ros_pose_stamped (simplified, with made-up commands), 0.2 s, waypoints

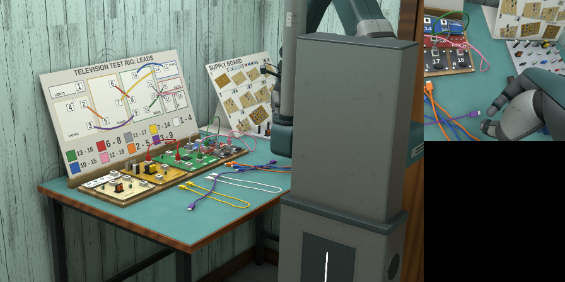R 315 458 158, -32 -13 -94, 71 62 -33, 0, tips 15 35 123, 16 57 124, 6 43 73. Base. Camera -1268 -562 698, 74 60 -31, 63 -78 0
pose: {position: {x: 0.3153, y: 0.4575, z: 0.1578}, orientation: {x: -0.416, y: -0.892, z: 0.127, w: 0.121}}
gripper: {position: 0.0000}
thumb: {thumb_x: 0.0154, thumb_y: 0.0351, thumb_z: 0.1229}
index: {index_x: 0.0162, index_y: 0.0567, index_z: 0.1240}
middle: {middle_x: 0.0059, middle_y: 0.0433, middle_z: 0.0732}
base: {forward: 0.0000, left: 0.0000, turn_left: 0.000}

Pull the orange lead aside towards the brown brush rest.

pose: {position: {x: 0.3001, y: 0.4499, z: 0.1196}, orientation: {x: -0.498, y: -0.849, z: 0.006, w: 0.177}}
thumb: {thumb_x: 0.0165, thumb_y: 0.0501, thumb_z: 0.1179}
index: {index_x: 0.0182, index_y: 0.0426, index_z: 0.1180}
middle: {middle_x: 0.0059, middle_y: 0.0433, middle_z: 0.0703}
